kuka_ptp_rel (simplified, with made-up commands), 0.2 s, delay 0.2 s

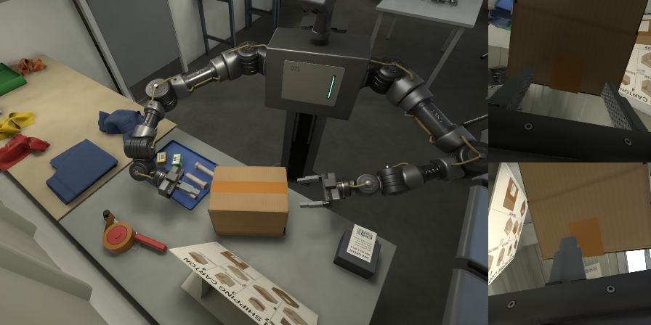R joints 78 52 -92 66 -42 65 37, 592 -308 172, 2 95 -31, -100 2 0, 0. L joints 69 49 -96 118 -2 2 66, 491 55 178, 25 -94 -24, 97 26 0, 90. Torso joints 724. Base. Camera 996 36 941, -59 -22 -78, -30 95 -4

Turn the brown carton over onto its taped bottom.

R: PTP_REL {A1 -4.60, A2 3.81, A3 6.15, A4 6.59, A5 1.42, A6 -5.69, A7 2.92}
L: PTP_REL {A1 0.82, A2 -0.99, A3 -0.06, A4 -4.11, A5 -1.36, A6 6.34, A7 -0.45}
